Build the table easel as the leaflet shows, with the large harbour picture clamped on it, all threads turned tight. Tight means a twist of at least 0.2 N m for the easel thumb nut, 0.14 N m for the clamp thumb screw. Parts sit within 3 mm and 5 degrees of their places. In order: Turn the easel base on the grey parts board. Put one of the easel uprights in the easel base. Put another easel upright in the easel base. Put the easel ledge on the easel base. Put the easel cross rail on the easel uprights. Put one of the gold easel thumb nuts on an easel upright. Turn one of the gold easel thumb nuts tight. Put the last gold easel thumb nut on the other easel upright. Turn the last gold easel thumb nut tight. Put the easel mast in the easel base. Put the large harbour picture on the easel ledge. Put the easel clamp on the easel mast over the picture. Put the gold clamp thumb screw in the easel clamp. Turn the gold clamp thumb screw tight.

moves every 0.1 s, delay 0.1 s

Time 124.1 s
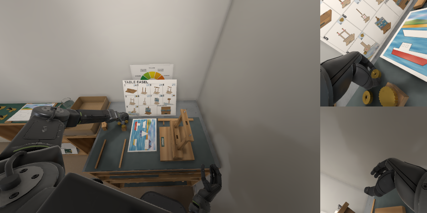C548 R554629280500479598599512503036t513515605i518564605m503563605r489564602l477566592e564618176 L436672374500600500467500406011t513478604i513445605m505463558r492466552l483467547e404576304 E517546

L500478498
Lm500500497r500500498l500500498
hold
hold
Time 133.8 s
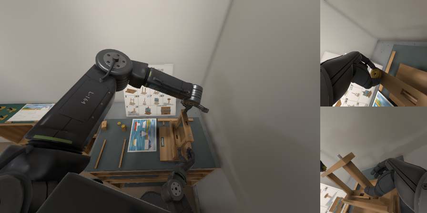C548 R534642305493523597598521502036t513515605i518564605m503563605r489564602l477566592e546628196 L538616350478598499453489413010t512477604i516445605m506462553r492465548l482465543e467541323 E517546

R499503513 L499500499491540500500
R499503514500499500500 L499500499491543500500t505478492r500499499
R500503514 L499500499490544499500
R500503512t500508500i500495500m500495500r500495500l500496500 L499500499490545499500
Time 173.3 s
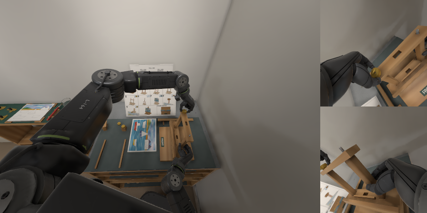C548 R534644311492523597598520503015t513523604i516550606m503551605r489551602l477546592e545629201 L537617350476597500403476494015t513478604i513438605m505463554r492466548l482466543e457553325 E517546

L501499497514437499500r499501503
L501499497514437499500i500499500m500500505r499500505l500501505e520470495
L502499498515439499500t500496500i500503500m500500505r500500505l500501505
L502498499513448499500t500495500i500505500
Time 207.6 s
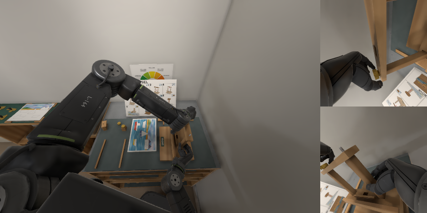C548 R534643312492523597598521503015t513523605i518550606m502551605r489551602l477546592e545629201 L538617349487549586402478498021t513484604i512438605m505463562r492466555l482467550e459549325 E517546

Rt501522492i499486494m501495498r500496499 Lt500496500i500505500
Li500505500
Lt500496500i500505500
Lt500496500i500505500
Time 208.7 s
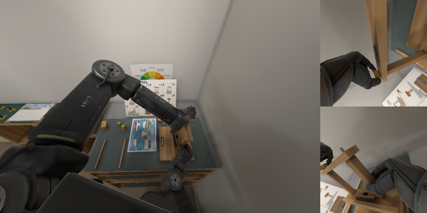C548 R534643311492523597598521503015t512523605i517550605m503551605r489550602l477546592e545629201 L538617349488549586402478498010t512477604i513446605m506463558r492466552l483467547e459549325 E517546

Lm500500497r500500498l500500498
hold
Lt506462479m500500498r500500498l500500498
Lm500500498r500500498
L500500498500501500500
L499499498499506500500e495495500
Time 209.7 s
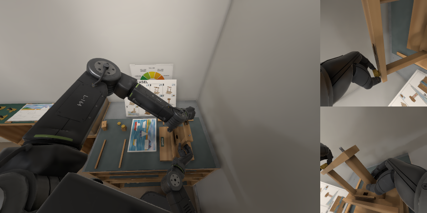C548 R534644311492523597598521503015t512523605i517550605m503551605r489550602l477546592e545629201 L538618349500551586403478514009t513475603i513444605m506462552r491465548l482465544e454547325 E517546

L496499499495520500500t505464480i509541474r500499499l500500499
L498499499496515500500
L499499498498509500500t504466482r500499499
hold
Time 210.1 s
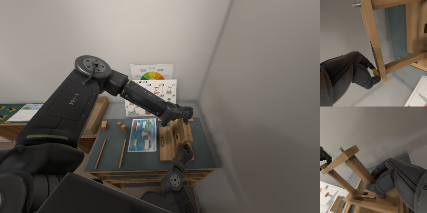C548 R534644311492523597598520503015t512523605i517550605m503551605r489550602l477546592e545629201 L538618349515555582407479531008t514473603i512443605m506462552r491464547l482465543e449545325 E517546

hold
hold
hold
L499500498498506500500t503467483i510543473
L499499499497512500500
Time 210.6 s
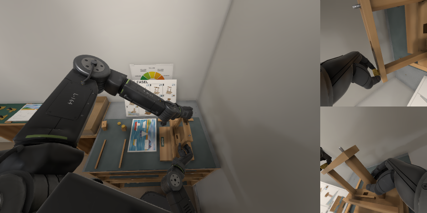C548 R534644311492523597598521503015t512523605i517550605m503551605r489550602l477546592e545629201 L537618349517556581408479534008t514473603i512443605m506462552r491464547l482465543e448545325 E517546

L498499499496517500500
L498499499496518500500
L498499499497514500500
hold
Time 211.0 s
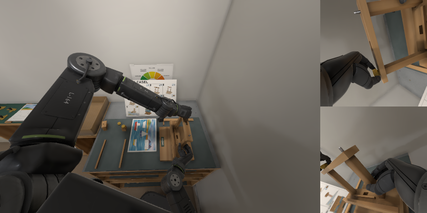C548 R534644311492523597598520503015t512523605i517550605m503551605r489550602l477546592e545629201 L537617350529558576415480548008t514473603i512442605m506462552r491464547l482465543e445543324 E517546

Rt502523492m500496499r501495498
Lt502468484i510544472
hold
hold
L500500498498507499500
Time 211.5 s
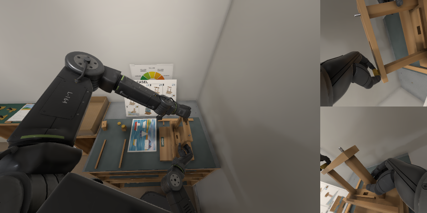C548 R534644311492523597598520503015t512523605i517550605m503551606r489550602l477546592e545629201 L537617350531559575416481550008t515473603i512442605m506462552r491464547l482465543e444543324 E517546

L499500499497512499500
L498499499496517499500
L498499500496518500500
L499499502497514500500t503467482i509541474
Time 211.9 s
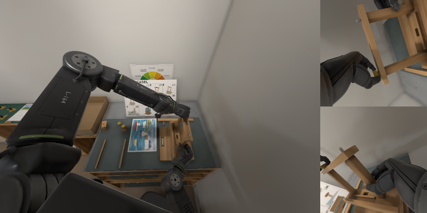C548 R534644312492523597598520503015t512523605i517550605m503551606r489550602l477546592e545629202 L537617349542561567424483562007t513473603i513445604m506462552r491464547l482465543e443542324 E517546

hold
L501500501
Li508538476
hold
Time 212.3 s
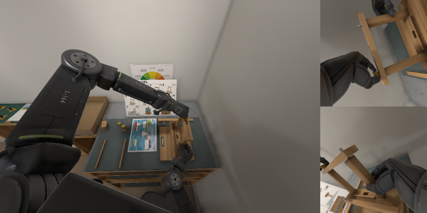C548 R534644312492523597598520503015t512523605i517550605m503551606r489550602l477546592e545629202 L537617349547562563429485568005t513473603i513447604m506462552r491464547l482465543e443541324 E517546

hold
Lt501482493i504522491
Lt500501500i500501500
Li500498500
Lt500500499i500497500
Lt500500499i500498500
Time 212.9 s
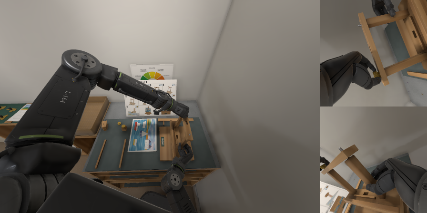C548 R534644312492523597598520503015t512523605i517550605m503551606r489550602l477546592e545629202 L537618349547562563429485568010t513476603i513445604m506462552r491464547l482465543e443541324 E517546

Lt500501500i500498500
Lt500511501i500490501m500501504r500500502l500500502
Lt499516502i500484501m500501505r500501503l500501502
Lt499515501m500500505r500502506l501502505
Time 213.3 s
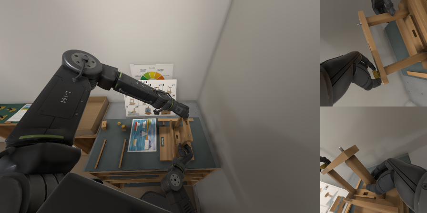C548 R534644311492523597598520503015t512523605i517550605m503551606r489550602l477546592e545629201 L537618349546562563428484568023t513485604i513435605m506463555r491465549l481466544e443542324 E517546

Lt500506500i500496500m500500505l500501503
Lm500500505r500500503
Lr500500502l500500501
L500499499t500499500r500500502l501500501
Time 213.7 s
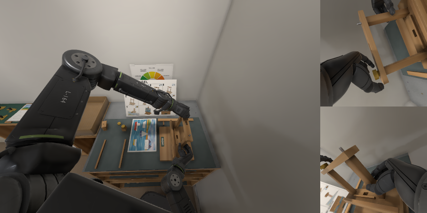C548 R534644311492523597598520503015t512523605i517550605m503551606r489550602l477546592e545629201 L537618349546562563428484568031t513491604i513431605m506463561r492466554l482467548e443542324 E517546

Ll501500501
Rt501512497i500493498m500498499r500498499 L499493497r500500502l500500501
Rt500501500i500499500m500499500r500499500 L498482493m500501501r500500501l500500501
Rt500499500i500501500m500501500r500501500l500501500 L497473489l500500501
Rt500499500i500502500m500502500r500502500l500502500 L497468487
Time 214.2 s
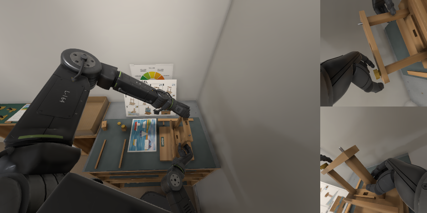C548 R534644311492523597598521503017t512521605i518551606m503551606r489551603l477546592e545629201 L537615349546562563428484568030t513490604i513431605m506463562r492466555l482467549e442538323 E517546

R501498493t500499500i500502500m500503500r500503500l500503500 L497473488l500500501
R502496483t500498500i500503500m500503500r500503500l500504500 L498482492
R502494474t500493500i500509500m500509500r500509500l500508500
R503493471t500493499i500511499m500510499r500510500l500513500
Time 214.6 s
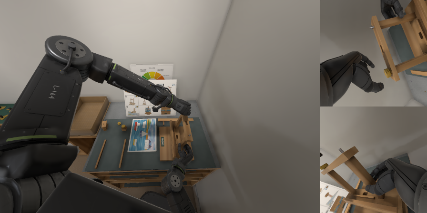C548 R534643309492523597598521503022t512519605i518554606m503555606r489554602l477550592e546628198 L536607346546562563428484568030t513490604i513431605m506464563r492466555l482467550e441532321 E517546

R503494475t500496499m501508499r500509500 Ll501500500
R502496484i500504500l500509500
R501498492500500500500l500506500
hold
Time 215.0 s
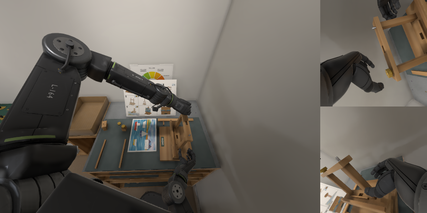C548 R535641302492523597598521503037t512514604i518564605m503564605r489564603l477564592e547627193 L536607346546562563428484568030t513490604i513431605m506464563r492466555l482467550e441531321 E517546

hold
hold
hold
R497501507500502500500 L502500498501495500500t500497500i500503500
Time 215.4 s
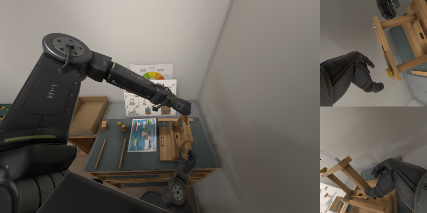C548 R535641302492523597598521503037t512514604i518564606m504564605r489565603l477566592e547627192 L536607346546562563428484568030t513490604i513431605m506464563r492466555l482467550e441531321 E517546

R494503516500504499500 L503502498503489500500t500491500i500508500m500500498r500500499l500500499
R493504521 L505504498504483500500t500497500i500503500m499500500r501500500l500501500
R495504520 L506505499505479500500t500502500i500498500r500500501
R497504517499501500500 L506506499505476500500i500496500m500500501r500500501l500500501e518508504
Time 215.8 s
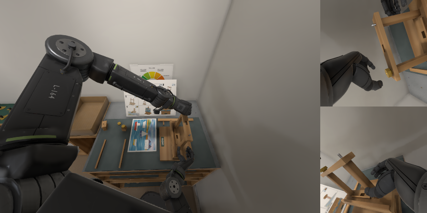C548 R533643307495523597598520500037t512514604i518564606m504564605r489565603l477566592e543628198 L537608346537560571419482557024t513486604i513435605m505464562r492466555l482468550e443533322 E517546

R499503515t500503501i500496500m500498501r501496500l500499500 L507506498506475500500e521509505
R500502510t500505501i500494500m500496501r501494500l499497500 L507506497506475500500e525511505
Rt500505500i500494500m500495500 L507505498506475500500
Rt500505500i500494500m500494500r500494500l500497500 L507506498506475500500
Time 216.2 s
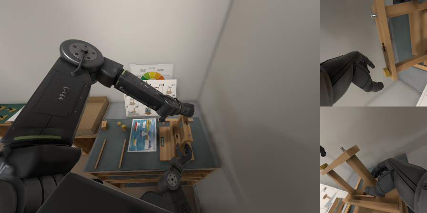C548 R533644311496524597598520499027t512519605i518558606m504560606r490559603l477564592e542629202 L538610346513555582406479529028t513489604i513432605m505464563r492466556l482467550e449536323 E517546

R500500500t500505500i500494500m500494500r500494500l500496500 L507506498506475501500
Rt500504500i500494500m500494500r500494500 L507506498506475501500
Rt500505500m500494500r500494500l500496500 L507505499507475501500
Rt500505500i500499500m500494500r500499499l500495500 L506505499506476500500e533524500
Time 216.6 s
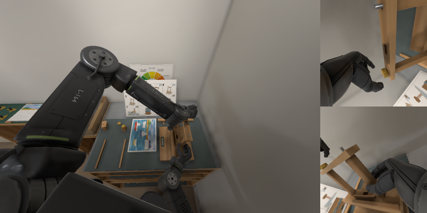C548 R533644312496524597598520499018t512523605i518553606m504554606r490553603l477560592e542629202 L539612347493551586403478505028t513489604i513432605m505464563r492466556l482467550e460540324 E517546

Rt500501499i500497499m500499499r500498499l500494500 L505505499506479500500e527525500
Rt501509497i500493498m500498498r500497499l500490500 L502508501504484500500e519523500
Rt502518494i499489496m500495497r500498499 L500510503503489500500e515516499
Rt502522492i499487495m500493497r500497499 L497513506
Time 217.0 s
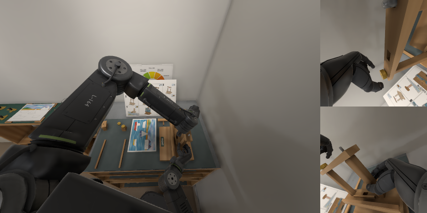C548 R533644312496524597598520499016t513524604i518552606m503553605r490553602l477550592e542629202 L540614347476547585404478485028t513489604i513432605m505464563r492466556l482467550e467547324 E517546

Rr500496499 L496513506
Ri500487495r500497499 L496510505
hold
Rr501496499
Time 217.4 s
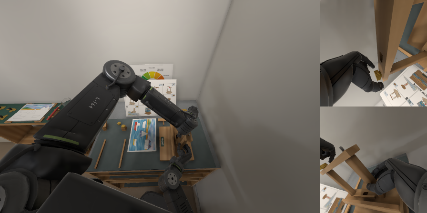C548 R533643312496524597598520499015t512525604i518552605m503553605r489553602l477548592e542629202 L539617349474546585404478482028t513489604i513432605m505464563r492466556l482467550e467549324 E517546

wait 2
Lt500497500i500503500r500500499
L499499500t501488499i501511499m500500498r500500498l500500499
Lt500495500i500505500m500499500r500500499l501500500
Lt500496500i500504500l501500500
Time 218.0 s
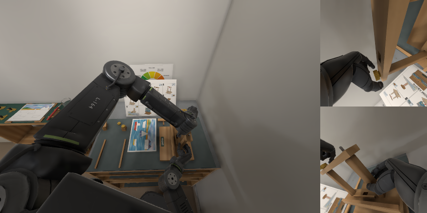C548 R533643312496524597598520499015t513525604i519552605m503553605r490553602l477548592e542629202 L539617349474546585404478482019t513483604i513439605m505464562r492466555l482467550e467549324 E517546

Lt499498501i499503501m500500501r500500501l500500501
hold
Lt500497500i500505500
Lt500495500i500507500
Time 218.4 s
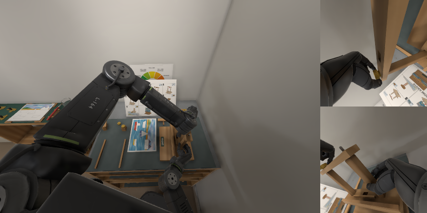C548 R533643312496524597598520499015t513525604i519552605m503553605r490553602l477548592e542629202 L539617350474546585404478482015t512480605i512442606m505464562r492466556l482467551e467549324 E517546

Lt500495500i500507500l500500499
Lt501493499i501508498
Lt502477492i504523490m500500498r500500498l500500498
Lt505463482i508535479m500500497l501500498
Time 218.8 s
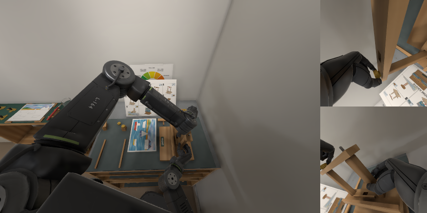C548 R533643312496524597598520499015t513525604i519552605m503553605r490553602l477548592e542629202 L539617350474546585404478482010t513478605i513446605m505463561r492466555l482467549e467549324 E517546

Lt506459477i509538475r500500497
L500499499500501500500t505459477i509539475m500500497l501500498
L498499498499507500500m500500497r500500498
L497499498497513500500i509540474r500500498l500500498
L497498499496518500500t505461478m500500497r500500498l500500498
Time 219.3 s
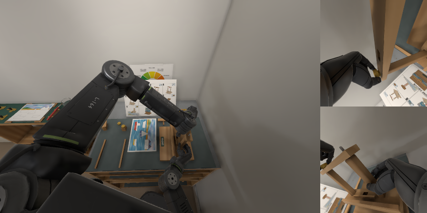C548 R533643312496524597598520499015t513525604i519552605m503553605r490553602l477548592e542629202 L538617350478546586403478488009t513476604i512445605m506463557r492466552l483467547e465549324 E517546

L496498499495520500500
L497499499496516500500t505463479i510542473m500500497r500500498l500500498
hold
Lt503465481i510544472m500499498r500499498l500499498
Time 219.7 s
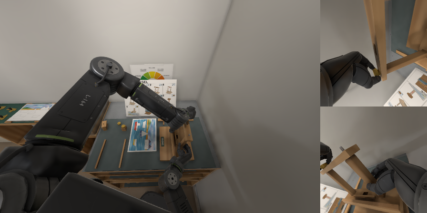C548 R533643312496524597598520499015t513525604i519552605m503553605r490553602l477548592e542629202 L538617350493550586403478505008t515473603i512443606m506463554r492466549l482467544e458546325 E517546

L501500498
hold
hold
L500499498499506499500t502466481r499499499l500499500
L500499498498510499500
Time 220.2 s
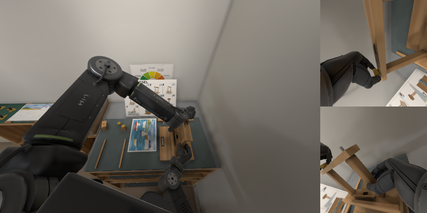C548 R533643312496524597598520499015t513525604i519552605m503553605r490553602l477548592e542629202 L538617350494551586403478507008t515473603i512443606m506462553r492465548l482466543e457546325 E517546

L499499498497514499500
L499499498497515500500e485492499
Re503500502 L499499498497512500500
L500500498498508500500t501466482i510545471r500499499
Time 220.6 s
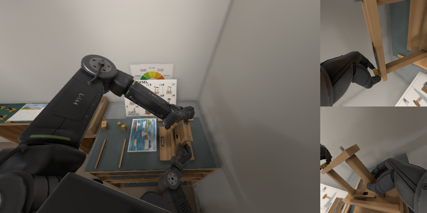C548 R533643312496524597598520499015t513525604i519552605m503553605r490553602l477548592e542629202 L538617350506553585405478520008t515473603i512442606m506462553r491465548l482465543e453544325 E517546

hold
hold
hold
hold
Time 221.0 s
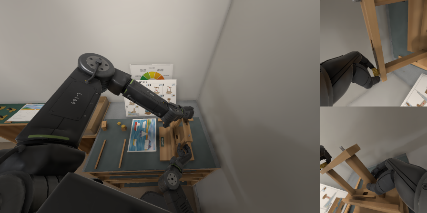C548 R533644311496524597598520499015t513525604i519552605m503553605r490553602l477548592e542629202 L538617350509554584405479524007t512473603i512444605m506462553r491464547l482465543e452544325 E517546

L499500497499505500500
L499499497498509500500
L498499497497512500500
L498499497497513500500
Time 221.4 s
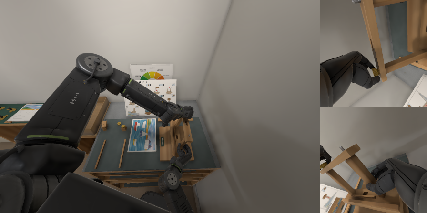C548 R533644311496524597598520499015t513525604i519552605m503553605r490553602l477548592e542629202 L538617350514555582407479530007t512473603i512444605m506462553r491464547l482465543e450544325 E517546

L498499497498510500500
L499500496
hold
Li509541474
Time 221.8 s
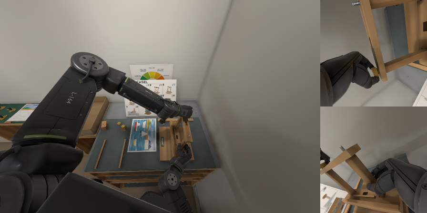C548 R532644311496524597598520499015t512525604i519552605m503553605r490553602l477548592e542629202 L538617350521556580410480538005t510472603i513446604m506462553r491464547l482465543e447543324 E517546

L499500494499501501500
hold
hold
hold
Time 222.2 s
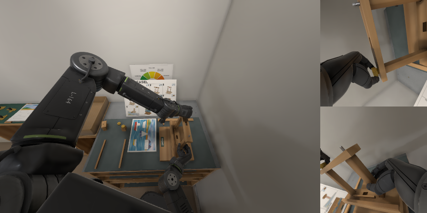C548 R532644311496524597598520499015t512525604i519552605m503553605r490553602l477548592e542629202 L538617350522556580410480539005t510472603i513446604m506462553r491464547l482465543e447543324 E517546

Lt505474488i507533483
Lt501491497i502512496
Lt500501500i500499500
Li500498500
L500499496500499500500t500500499i500498499
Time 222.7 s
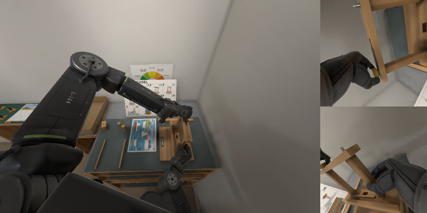C548 R532644311496524597598520499015t513525604i519552605m503553605r490553602l477548592e542629202 L538617350522557580410480539010t510476604i512444605m506462553r491464547l482465543e447543324 E517546

L500499497i500499499
Lt501504500i500496500m500500501r500501501l500500501
Lt502512501i500488501m500501505l500501503
Lt503515501i500487501m500500505r500502505
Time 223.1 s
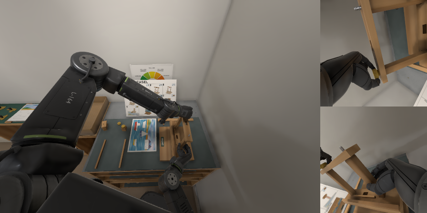C548 R533644312496524597598520499015t513525604i519552605m503553605r490553602l477548592e542629202 L538617349521557580410480538018t510481604i512438605m506463555r491465548l482465544e447543325 E517546

Lt502509500i500493500m500500505r500501504l501502504
Lt501503500i501500500m500500505
Lt500499500r500500502l501501503
L500499498501496500500i500502500
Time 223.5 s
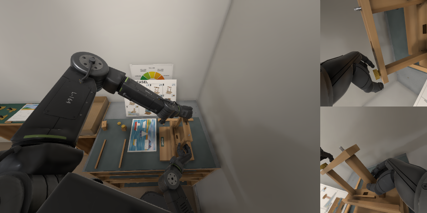C548 R533644312496524597598520499015t512525604i519552605m503553605r490553602l477548592e542629202 L538617349521557580410480538030t512490604i513431605m506463561r492466552l482467548e448543325 E517546

L502499497503489500500r500500502
L503499496504482500500r500500502l500500501
L503500496506477500500
L503500497506475500500r500500502
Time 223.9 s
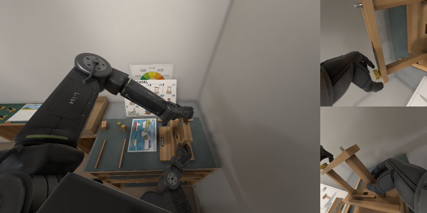C548 R533644312496524597598520499015t513525604i519552605m503553605r490553602l477548592e542629202 L538617349506553584404479520028t512489604i512432605m506463562r492466555l482467550e452545325 E517546

L503500497506474500500r500500501e533510500
L503500498506474501500
L504500498506474501500
L503500498506478501500
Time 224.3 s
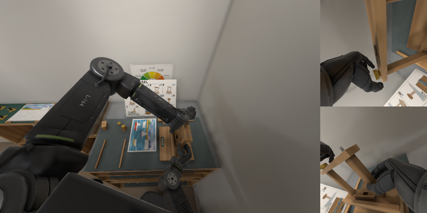C548 R533644312496524597598520499015t513525604i519552605m503553605r490553602l477548592e542629202 L538617349485549586403478496028t512489604i512432605m506463562r492466555l482467550e461548325 E517546

L502500498504485500500
hold
hold
hold
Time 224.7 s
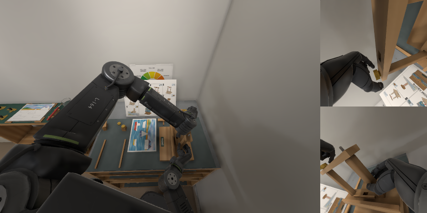C548 R532644312496524597598520499015t513525604i519552605m503553605r490553602l477548592e542629203 L538617349474546585404478482028t512489604i512432605m506463562r492466555l482467550e467550324 E517546

hold
Lt500497500i500503500
Lt500495500i500505500
Li500505500
Lt500496500i500505500
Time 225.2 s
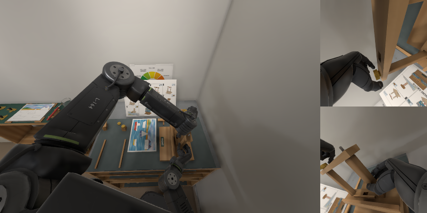C548 R533644312496524597598520499015t513525604i519552605m503553605r490553602l477548592e542629202 L538617349474546585404478482023t512485604i512437605m506463562r492466555l482467550e467550324 E517546

Lt500496500i500505500
Li500505500
Rt503521493i498486496r500495498 Lt500497500i500505500
Lt500496500i500505500
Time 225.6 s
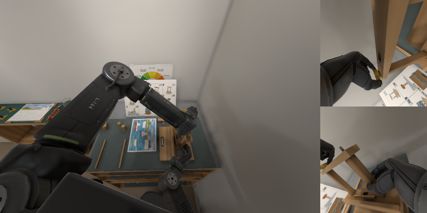C548 R533644312496524597598520499015t513525604i518552606m503553605r490553602l477548592e542629202 L538617349474546585404478482015t513481604i513443605m506463562r492466555l482467550e467550324 E517546

Li500505500
Lt500496500i500506500
Lt500493499i501508498
Lt502477492i504523490m500500498r500500498l500499498
Lt505463482i508535479m500500497l501500498
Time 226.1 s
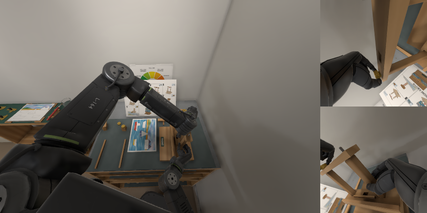C548 R533644312496524597598520499015t512524604i517551606m503552605r490552602l477548592e542629203 L538617349474546585404478482011t513479604i513447605m506463561r492466554l482467549e467550324 E517546

Lt505460478i508537476r500500497l501500498
L499499498500501500500t506459478i509538476m500500497l501500498
L499499498499506500500r500500498
L498499498497512500500t506461479i509539475m500500497r500500498l500500498e484491502
L497498499496517500500r500500498l500500498
